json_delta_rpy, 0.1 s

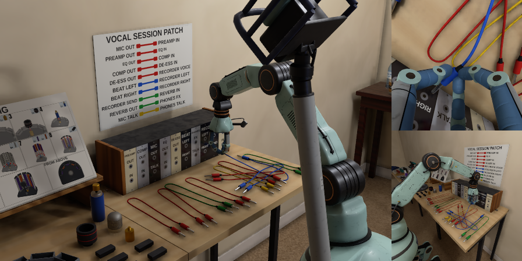R 539 -143 72, -1 0 -100, -23 97 0, 6, tips 0 -16 145, 8 6 144, -5 6 143. Base. Camera -597 1187 782, 65 -68 -33, -72 -69 0

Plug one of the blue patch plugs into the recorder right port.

{"arm": {"position": {"x": 4.3, "y": 0.3, "z": -4.1}, "grip": 0.13, "thumb": {"thumb_x": 0.5, "thumb_y": 2.4, "thumb_z": -2.5}, "index": {"index_x": -2.4, "index_y": -1.1, "index_z": -2.5}, "middle": {"middle_x": 2.0, "middle_y": -1.6, "middle_z": -2.0}}}
